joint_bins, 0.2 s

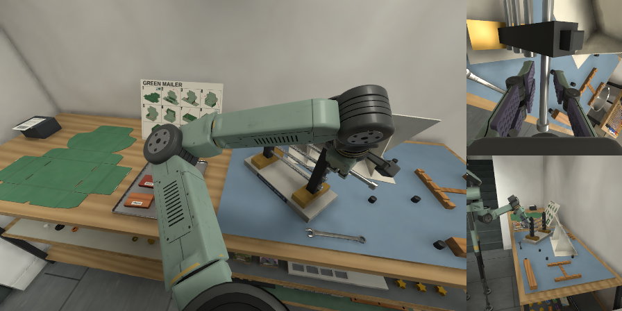R joints -30 97 59 130 95 90 40, 588 -280 228, 42 -40 -81, 49 -65 58, 26. Torso joints 602. Base. Camera 240 3 560, 75 3 -66, 3 -100 0

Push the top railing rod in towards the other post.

126 131 119 129 120 132 127 54 128 128 128 128
